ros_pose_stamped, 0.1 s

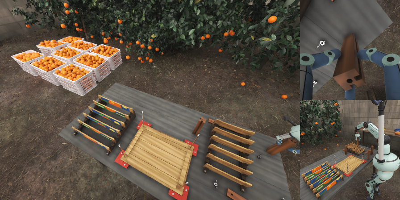R 590 -281 116, 0 0 -100, 20 -98 0, 35, tips 0 -28 145, 21 12 144, -22 13 145. Base. Head 27 47. Camera 44 246 727, 61 31 -73, 45 -89 0
pose: {position: {x: 0.5898, y: -0.2809, z: 0.1157}, orientation: {x: 0.995, y: 0.102, z: 0.000, w: 0.001}}
gripper: {position: 0.0350}
thumb: {thumb_x: 0.0000, thumb_y: -0.0276, thumb_z: 0.1451}
index: {index_x: 0.0209, index_y: 0.0117, index_z: 0.1442}
middle: {middle_x: -0.0215, middle_y: 0.0126, middle_z: 0.1445}
base: {forward: 0.0000, left: 0.0000, turn_left: 0.000}
head: {pan: 0.465, tilt: 0.818}

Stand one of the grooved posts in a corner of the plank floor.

pose: {position: {x: 0.5897, y: -0.2808, z: 0.1118}, orientation: {x: 0.995, y: 0.102, z: 0.000, w: 0.002}}
gripper: {position: 0.0478}
thumb: {thumb_x: 0.0000, thumb_y: -0.0314, thumb_z: 0.1467}
index: {index_x: 0.0275, index_y: 0.0155, index_z: 0.1470}
middle: {middle_x: -0.0278, middle_y: 0.0159, middle_z: 0.1471}
base: {forward: -0.0002, left: 0.0002, turn_left: 0.000}
